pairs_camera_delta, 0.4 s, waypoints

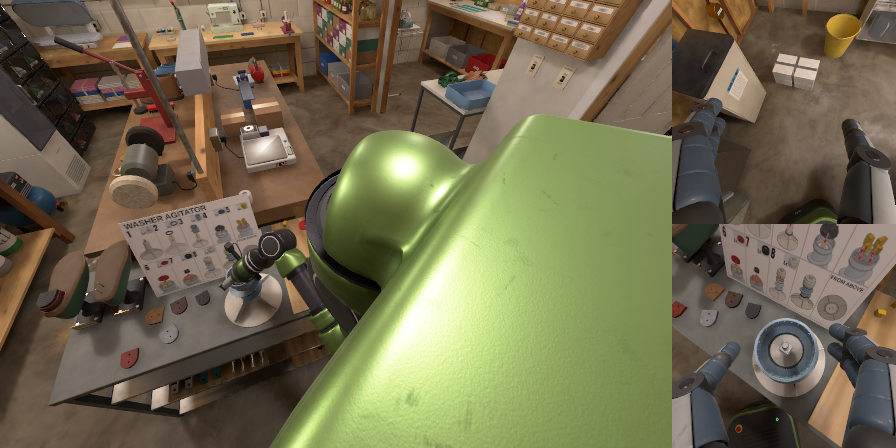R -304 144 784, -54 22 82, 55 -64 53, 98, tips 0 -58 145, 12 57 147, -12 57 147. L -446 966 217, -48 84 26, -55 -51 66, 126, tips 0 75 145, 12 -74 147, -12 -74 147. Base. Head -66 50. Camera 909, 0 -64 -76

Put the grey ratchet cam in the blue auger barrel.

R: position x=+7 y=-33 z=-12 rotation rx=+0.0 ry=-0.1 rz=+0.1 grip=-23 thumb thumb_x=+0 thumb_y=+14 thumb_z=+1 index index_x=+0 index_y=-11 index_z=-1 middle middle_x=+0 middle_y=-11 middle_z=-1 | L: position x=+1 y=+1 z=+0 | base forward=+0 left=+0 turn_left=+0.1
